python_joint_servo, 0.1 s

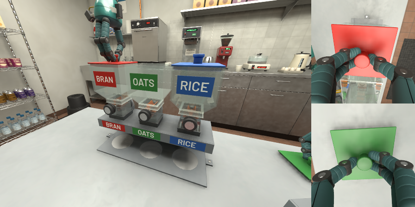R joints 69 73 -95 67 -73 55 13, 461 -513 31, 0 0 -100, -99 16 0, 19, tips 0 -18 145, 12 17 146, -12 18 146. L joints 105 31 -77 39 -80 101 10, 596 137 341, -6 1 -100, 94 -35 -6, 12, tips 0 16 144, 12 -12 146, -12 -15 146. Torso joints 487. Base. Head 0 23. Camera 201 0 341, 92 0 -39, 0 -100 0
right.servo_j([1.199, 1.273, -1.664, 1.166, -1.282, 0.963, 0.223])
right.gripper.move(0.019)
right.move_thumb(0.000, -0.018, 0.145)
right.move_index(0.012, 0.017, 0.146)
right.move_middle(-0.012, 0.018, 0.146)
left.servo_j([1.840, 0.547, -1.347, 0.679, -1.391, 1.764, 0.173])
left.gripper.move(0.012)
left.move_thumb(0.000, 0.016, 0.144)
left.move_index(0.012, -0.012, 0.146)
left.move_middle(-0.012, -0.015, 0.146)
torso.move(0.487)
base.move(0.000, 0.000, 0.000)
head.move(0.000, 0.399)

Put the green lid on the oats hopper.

right.gripper.move(0.016)
right.move_thumb(0.000, -0.019, 0.145)
right.move_index(0.012, 0.013, 0.146)
right.move_middle(-0.012, 0.018, 0.147)
left.servo_j([1.840, 0.546, -1.347, 0.678, -1.391, 1.764, 0.172])
left.gripper.move(0.000)
left.move_thumb(0.000, 0.006, 0.140)
left.move_index(0.012, -0.006, 0.144)
left.move_middle(-0.012, -0.004, 0.142)
